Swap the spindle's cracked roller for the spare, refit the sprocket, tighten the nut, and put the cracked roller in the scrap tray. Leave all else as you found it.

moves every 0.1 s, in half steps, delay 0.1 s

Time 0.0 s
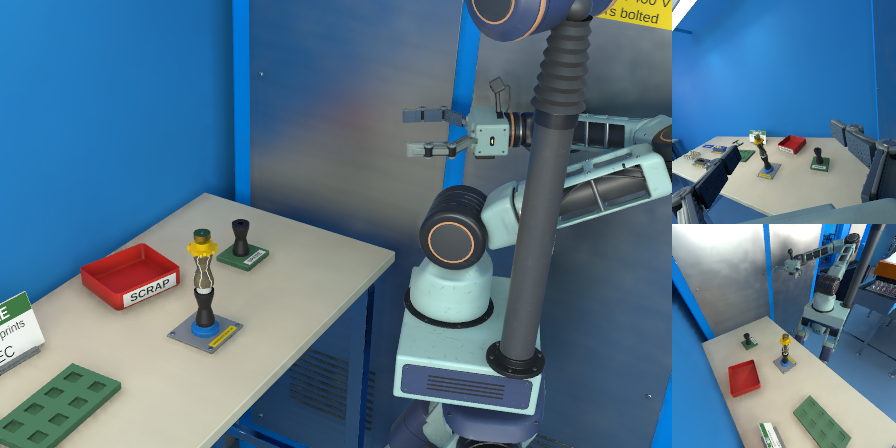C529 R540669636400507501501500600138e638639556

hold
B498502500
B494507500
B488515500
B482522500
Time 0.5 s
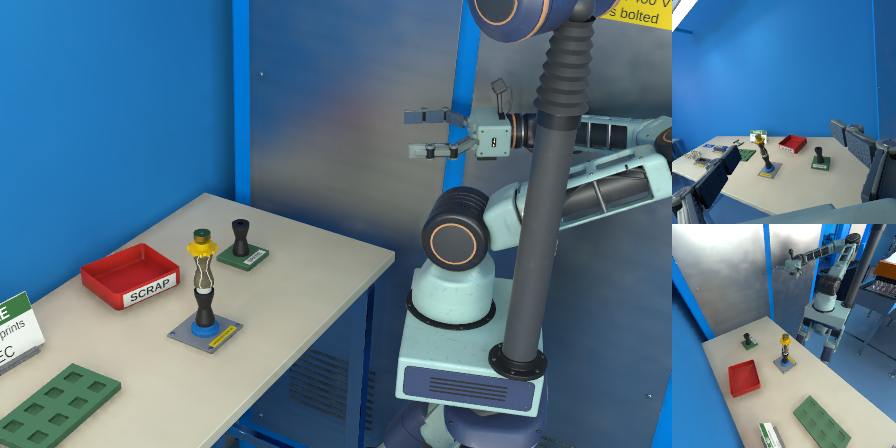C529 R541669634400507500500500600138e638639555

B477527500
B474531500
B474532500
B474532500
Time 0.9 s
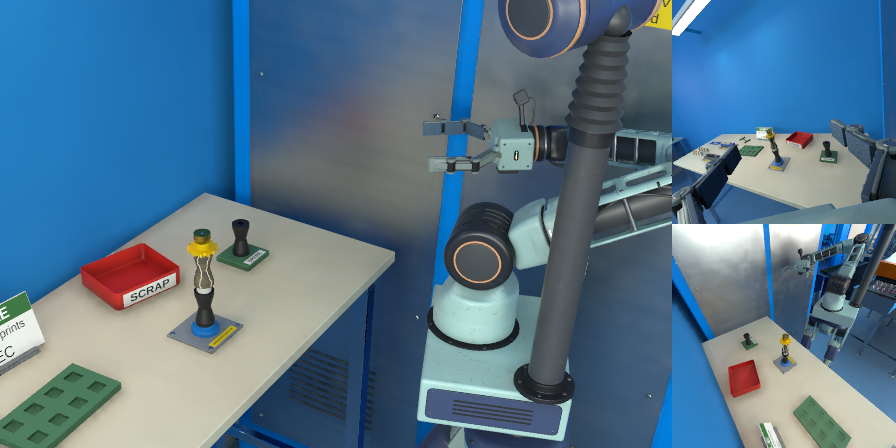C529 R550669620400507500500500600138e646639542

B476529500
B478526500
B482521500
B487515500
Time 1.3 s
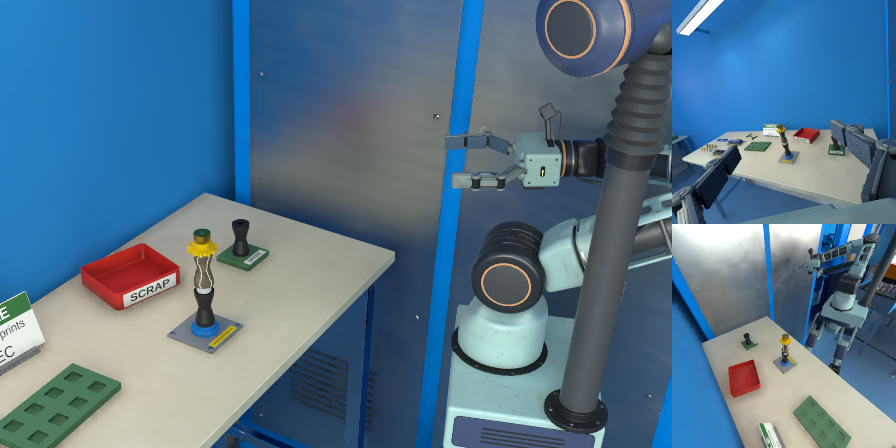C529 R558669605400507501501500600138e656639525

B494508500
hold
hold
hold
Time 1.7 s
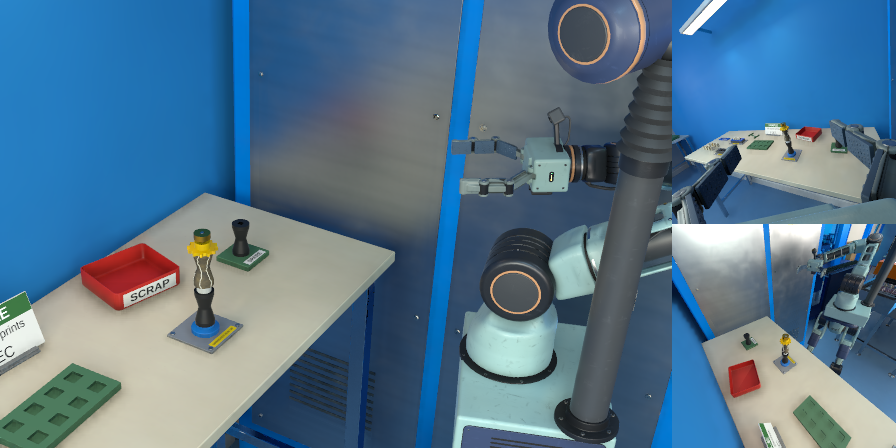C529 R559669603400507501501500600138e657639522

hold
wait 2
R501500502501500497500
R498502505502500495500
R496504510504498490500
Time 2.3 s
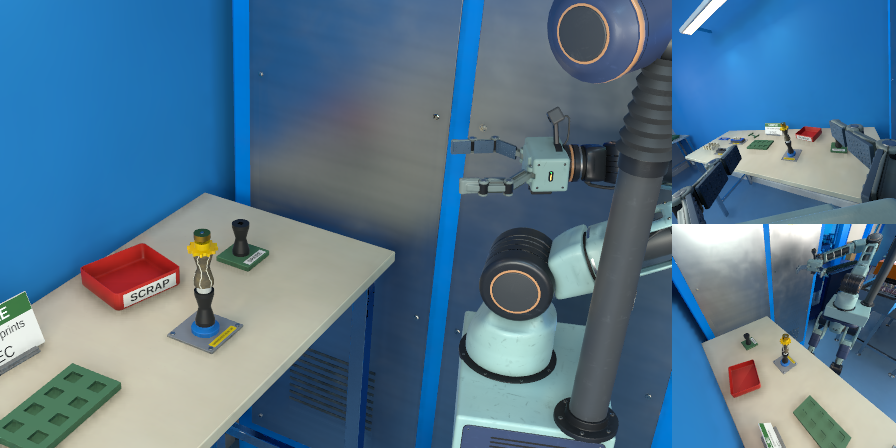C529 R559669603400508501501499600138e657638523

R496506517508498484500
R494508522513496480500
R492508527515496474500
R490504534518496469500
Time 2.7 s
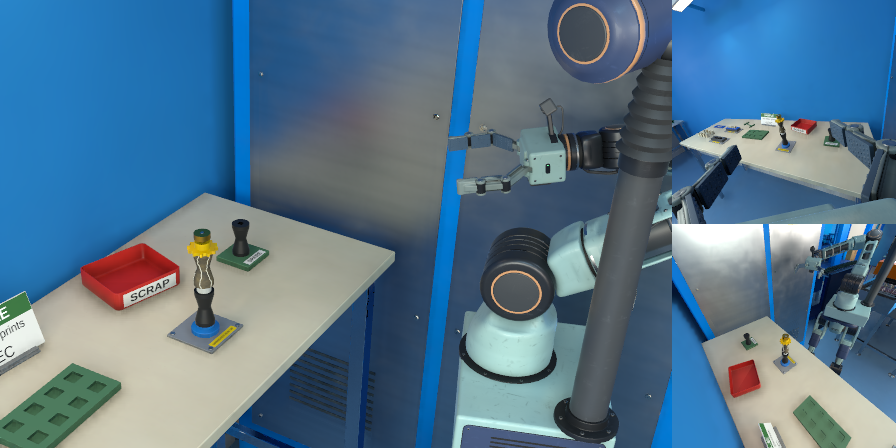C529 R558670607402521499498492600138e653631528

R485500538522494465500
R481498542528490463500
R474492547530488462500
R466484550533488459500
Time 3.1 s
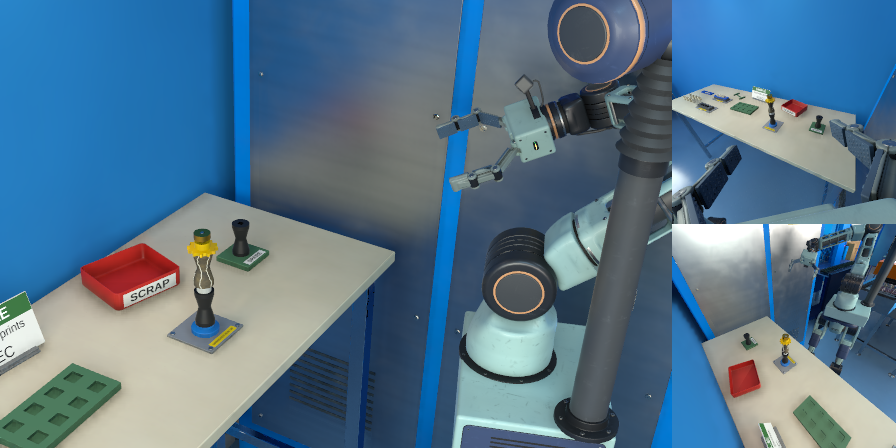C529 R555670616411546500487475596138e644618536

R455474553537486457500
R441466552539482458500e426440535
R428458546542478459500
R418450538541478462500
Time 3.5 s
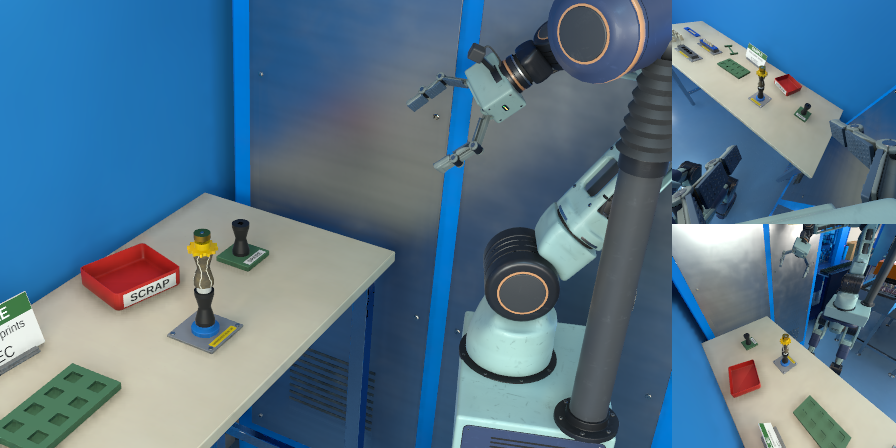C529 R544664627430571506464457583138e626604543

R405446526540476465500
R395450512535476469500
R392456499529476471500e392462501
R391466486523478471500e388468496
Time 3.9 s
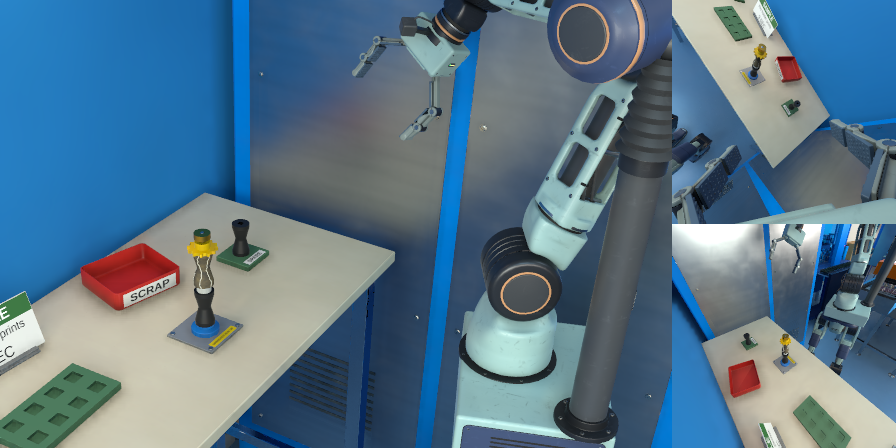C529 R522653631449584517437450560138e603594545

R386480475517478474500e386478497
R387496466511478474500e388486496
R394510461507480475500e392494499
R397522458504480477500
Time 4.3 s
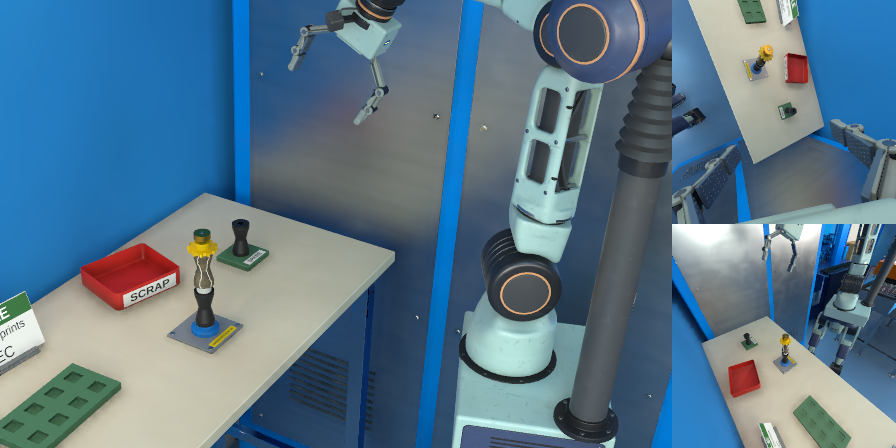C529 R498650625465591520419459542138e577591545

R399534454500480478500
R405544452498482479500
R414552453496482480500e411520510
R422558452492482481500e420524515
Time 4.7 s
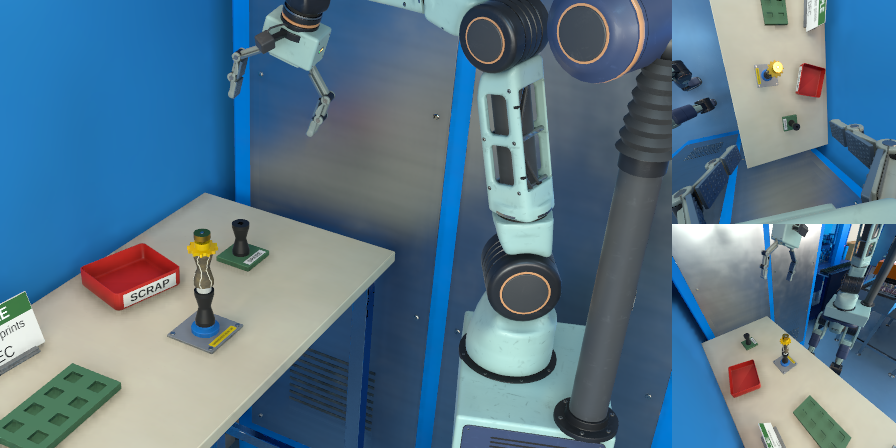C529 R477658614479596516408475529138e555594545

R433560456491484484500e425526513
R439560456492484486500e433528510
R448558456492486486500e440528511
R456552462491488489500
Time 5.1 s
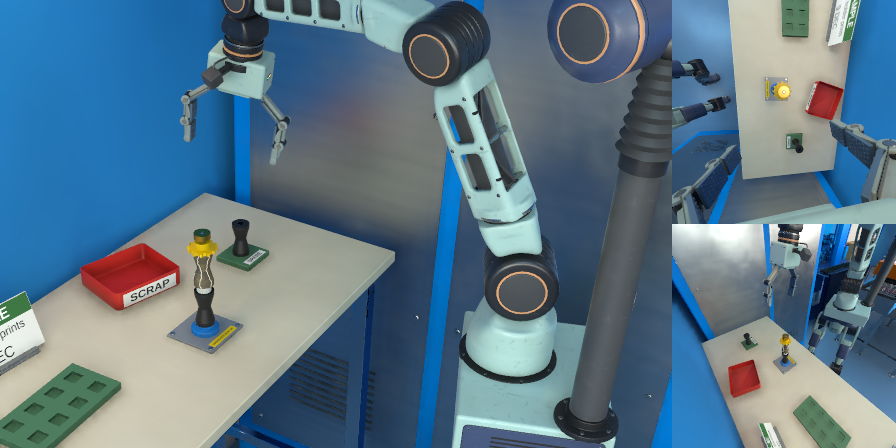C529 R462671604491599508402489519138e539600548

R465546467492490490500
R473540472493492492500
R478534477493494494500
R484526483496496495500
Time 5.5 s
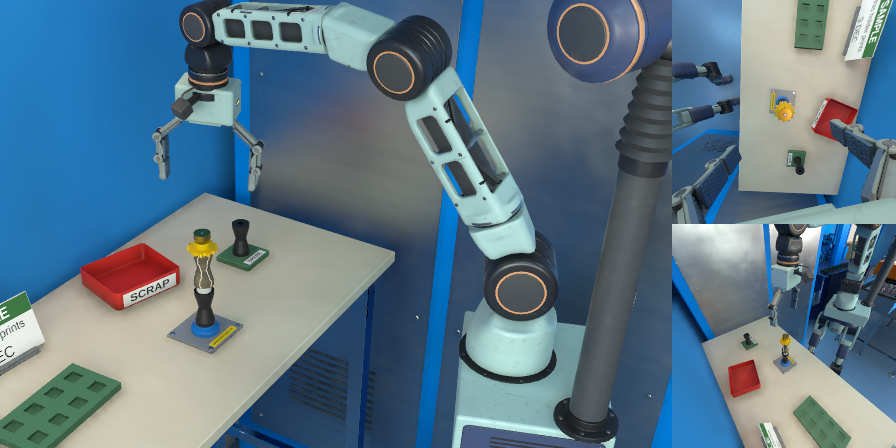C529 R455681597498600502401498512138e530606549

R492516490497496497500
R496506495
hold
hold
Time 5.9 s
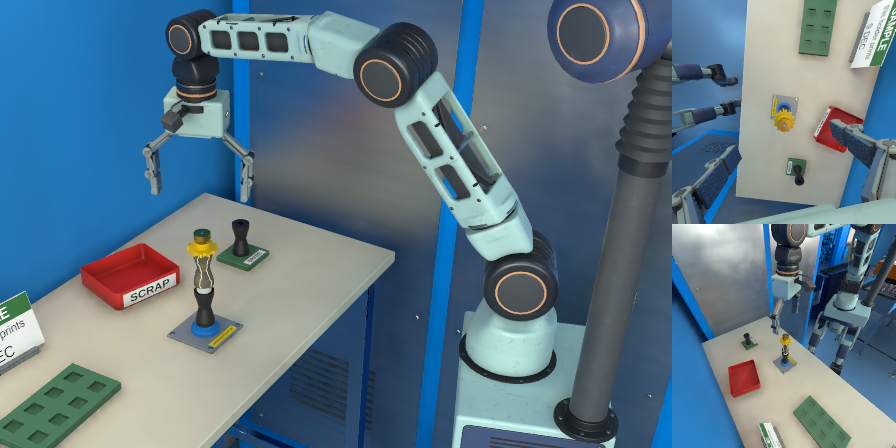C529 R453684595500600500400500510138e528607550

hold
hold
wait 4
R500520500500502500460
R499540503500502500460
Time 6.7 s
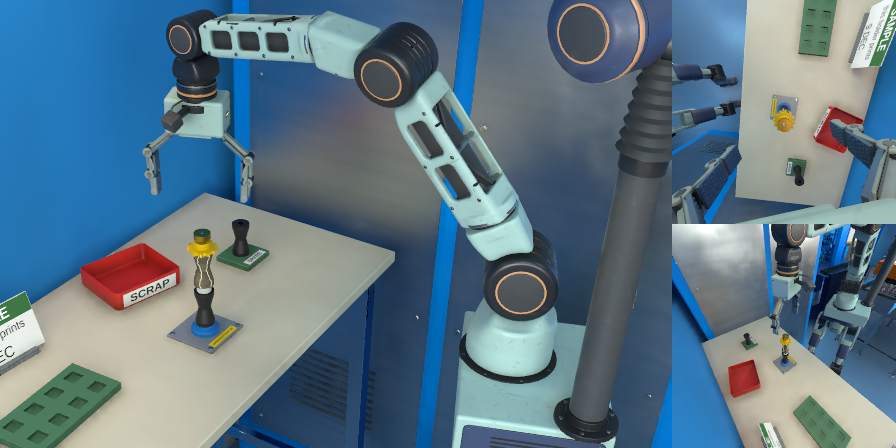C529 R454686595500600500401500510137e528607550

R499548503500500500460
R501544502500500500460
R500536500500502500460
R500530500500500500460
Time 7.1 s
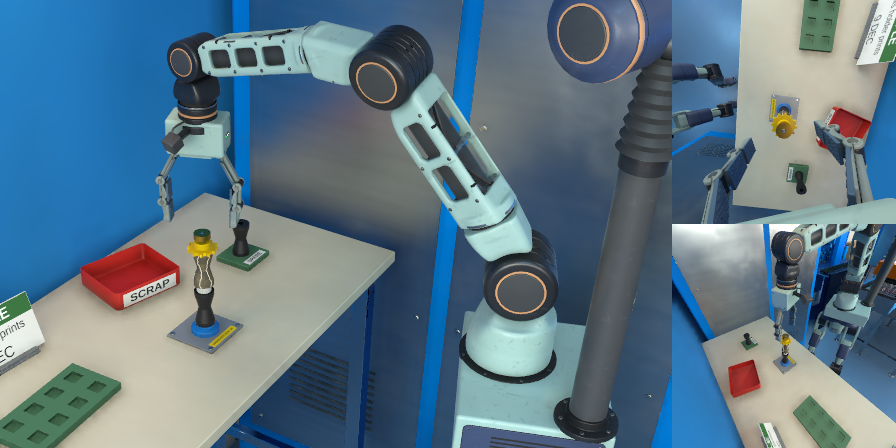C529 R453695596500600500401500511098e526608550

R500526500500500500460
R500522500500500500460
R500514500500500500460
R500504500500500500466
